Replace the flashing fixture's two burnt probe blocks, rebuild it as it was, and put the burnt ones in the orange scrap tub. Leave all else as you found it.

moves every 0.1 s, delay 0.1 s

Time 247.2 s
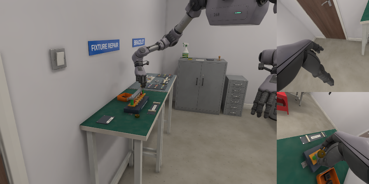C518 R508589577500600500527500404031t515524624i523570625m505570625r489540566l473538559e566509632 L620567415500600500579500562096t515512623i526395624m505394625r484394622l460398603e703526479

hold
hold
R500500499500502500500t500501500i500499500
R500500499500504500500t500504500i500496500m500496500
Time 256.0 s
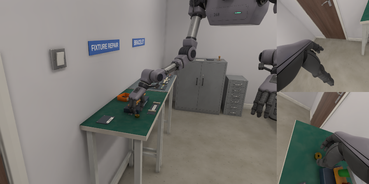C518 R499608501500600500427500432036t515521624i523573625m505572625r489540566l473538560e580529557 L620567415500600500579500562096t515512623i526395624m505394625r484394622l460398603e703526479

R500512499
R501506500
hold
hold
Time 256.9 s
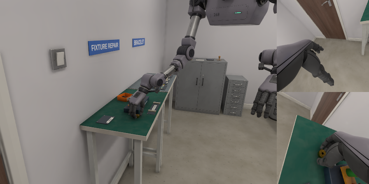C518 R499614501500600500427500432028t515525624i522569625m505568625r489540566l473538560e577528555 L620567415500600500579500562096t515512623i526395624m505394625r484394622l460398603e703526479

Rt500504500i500496500m500501500
Rt500505499i500498500m500498499r500500499
Rt501516495i499493498m500492497r500500497l500500498
Rt503525491i499488496m500487495
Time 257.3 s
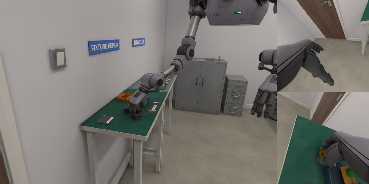C518 R499614501500600500427500432023t515528625i522566626m505567625r489540566l473538560e577528555 L620567415500600500579500562096t515512623i526395624m505394625r484394622l460398603e703526479

R500498500t503526490i499486495m500486494r500500497l500500497
R499493500t503526490m500485494r500500497
R499485501500497500500r500500497l500500498
R498475503500493500500r500500497l500500498
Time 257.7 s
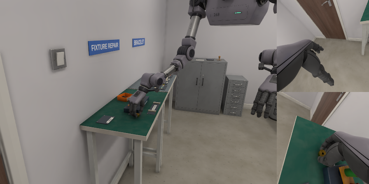C518 R499612501500600500427500432020t515530624i522565625m505566625r489540562l473538556e578528555 L620567415500600500579500562096t515512623i526395624m505394625r484394622l460398603e703526479

R497467506500487500500r500500497l500500498
R495461509500478500500
R493461513500469499500r500501498l500501498
R492460516500461499500
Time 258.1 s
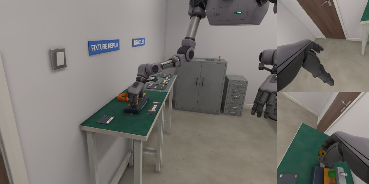C518 R498598504500600500447500415020t515530624i522564625m505566625r489540558l473538554e579530562 L620567415500600500579500562096t515512623i526395624m505394625r484394622l460398603e703526479

R491463518500456500500
R491470519500454499500r500501499l500501498
R490481519500454498500
R490491519499455499500
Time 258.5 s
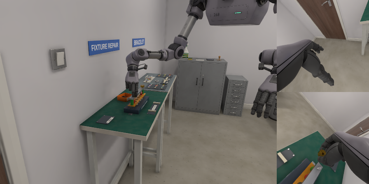C518 R495584512499600501509501400020t515530624i522564625m505566625r488542557l473539552e564526570 L620567415500600500579500562096t515512623i526395624m505394625r484394622l460398603e703526479

R491497517499459499500r500501499l500501499
R493499515500466499500
R495500511500474499500
R497502507501483499500
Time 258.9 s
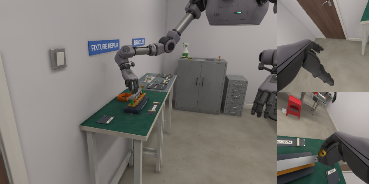C518 R491582519499600500561500421020t515530624i522564625m505566625r488543556l472540551e547515565 L620567415500600500579500562096t515512623i526395624m505394625r484394622l460398603e703526479

R499503504501490499500
hold
hold
hold
